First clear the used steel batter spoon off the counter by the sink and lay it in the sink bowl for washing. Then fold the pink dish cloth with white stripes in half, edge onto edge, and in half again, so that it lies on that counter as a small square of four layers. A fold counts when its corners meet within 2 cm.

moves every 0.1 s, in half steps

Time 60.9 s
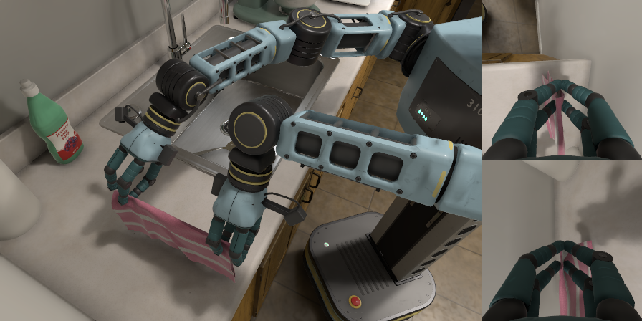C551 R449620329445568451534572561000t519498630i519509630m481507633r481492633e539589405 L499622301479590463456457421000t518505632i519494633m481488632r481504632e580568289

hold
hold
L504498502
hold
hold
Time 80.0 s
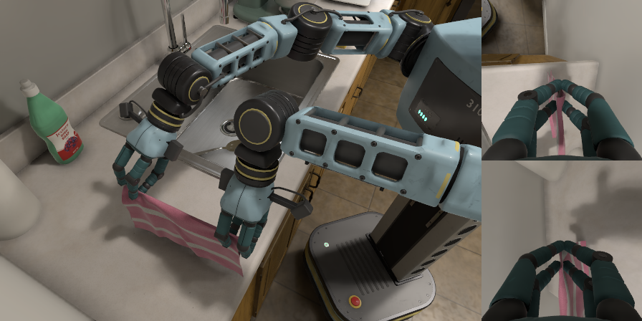C551 R453621332449574457538564566000t519498630i519509630m481508633r481492633e539588406 L502623304482593467455462419000t518505632i519494633m481488632r481504632e581568287

R489502478487500510500
L494500487
hold
hold
hold
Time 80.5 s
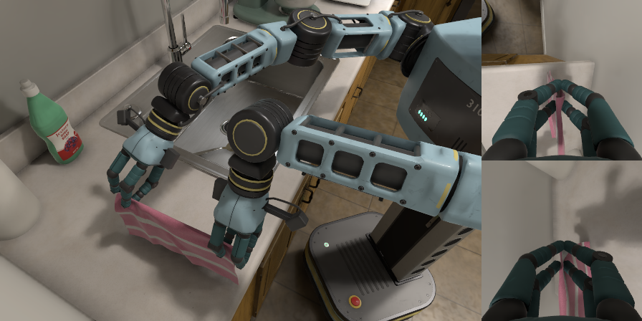C551 R451621328445569452535571562000t519498630i519509630m481507633r481492633e539589404 L500623300482593467455462419000t518505632i519494633m481488632r481504632e580569287

hold
hold
hold
R507498503 L504498502
hold
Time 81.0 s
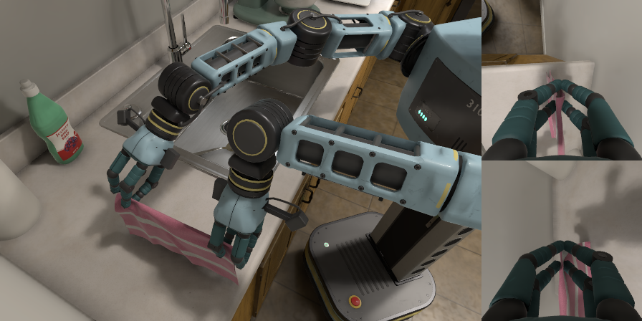C551 R451622328445569452535571562000t519498630i519509630m481507633r481492633e539589405 L500623300482592467455462419000t518505632i519494633m481488632r481504632e580569287

hold
L504498502
hold
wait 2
L503500501
hold
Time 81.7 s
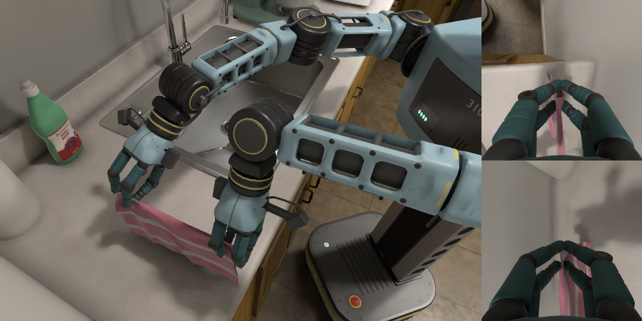C551 R451621328445569452535571562000t519498630i519509630m481507633r481492633e539589405 L500623300482592467455462419000t518505632i519494633m481488632r481504632e580568287

hold
hold
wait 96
R511498514502500499500 L510498513
R519496528505500497500 L517496527502500499500
R530494550510500494500 L527494549
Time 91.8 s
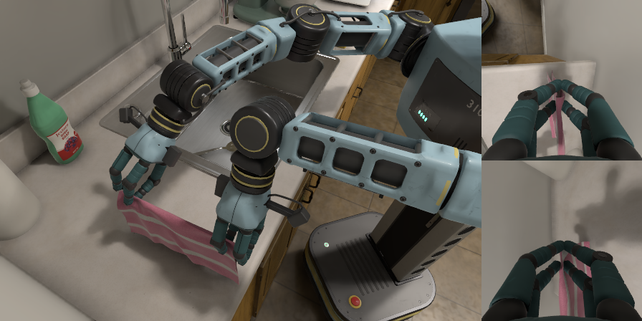C551 R451621330445569453535570562000t519498630i519509630m481507633r481492633e539588407 L500623301482592467455462419000t518505632i519494633m481488632r481504632e580568287

R539494565515500491500 L538494566503500498500e504482519
R549492580521500488500 L548492583
R553492592522500487500 L554492593503500498500
R557492599524500485500 L557494599505500497500
R559494602524498485500e512466582 L559494602
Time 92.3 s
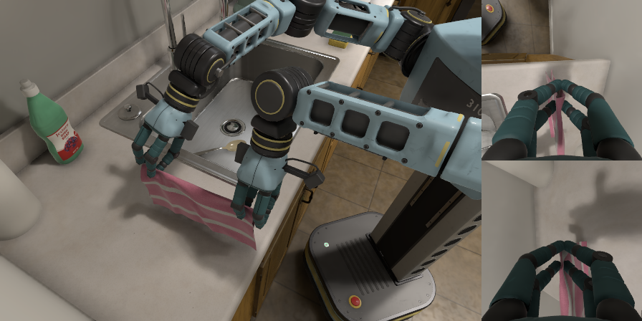C551 R460620346450578463540559570000t519498630i519509630m481508633r481492633e538582423 L509621318482593469454464419000t518505632i519494633m481488632r481504632e581564291

R562498603521498485500 L561498601505500497500
R562500603518500487500 L562500603
R564502602516500488500 L561502601505500497500
R562502598515500491500 L560504599
R557502590515500491500 L555504591
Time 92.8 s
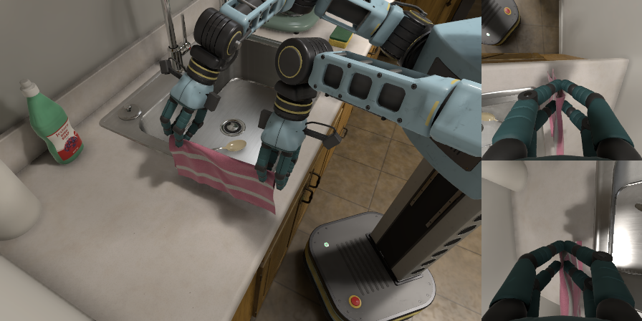C551 R470620364456585471543549576000t519498630i519509630m481508633r481492633e542578440 L519622336484594471454466418000t518505632i519494633m481488632r481504632e581561298

R550502579514500492500 L550504579503500498500
R541500564510500494500 L541502564503500498500
R532502549509500495500 L532502546
R517506525 L519508524503500498500
R504512502 L505516501
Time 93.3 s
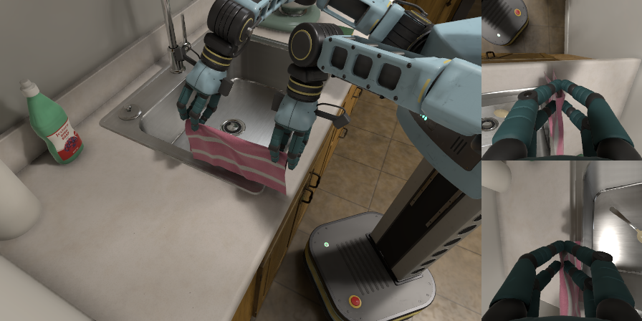C551 R477621377459588477545542579000t519498630i519509630m481508633r481492633e546577450 L526623349485595472454468417000t518505632i519494633m481488632r481504632e581560304

R493520481 L493528481503500498500
R484526465 L484534465505500497500
R475528452 L474534450509500495500
R469526441 L468530440515500493500
R465526435502500499500 L464528433522500489500
